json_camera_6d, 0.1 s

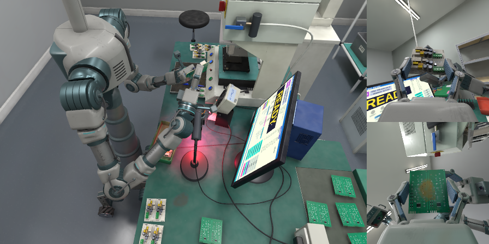R 57 -186 854, 30 -94 17, -3 17 99, 83. L 40 -194 881, 20 11 -97, -84 52 -11, 75. Base. Camera 1759, 0 -63 -78
{"right": {"position": [0.057, -0.186, 0.854], "rotation": [0.954, 0.298, -0.018, -0.034, 0.166, 0.986], "gripper": 0.083}, "left": {"position": [0.040, -0.194, 0.881], "rotation": [-0.497, -0.845, -0.196, -0.844, 0.524, -0.115], "gripper": 0.075}, "base": [0.000, 0.000, 0.000]}

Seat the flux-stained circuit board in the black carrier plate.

{"right": {"position": [0.057, -0.186, 0.854], "rotation": [0.954, 0.298, -0.018, -0.033, 0.166, 0.986], "gripper": 0.077}, "left": {"position": [0.040, -0.195, 0.881], "rotation": [-0.492, -0.849, -0.194, -0.849, 0.517, -0.110], "gripper": 0.069}, "base": [0.000, 0.000, 0.000]}
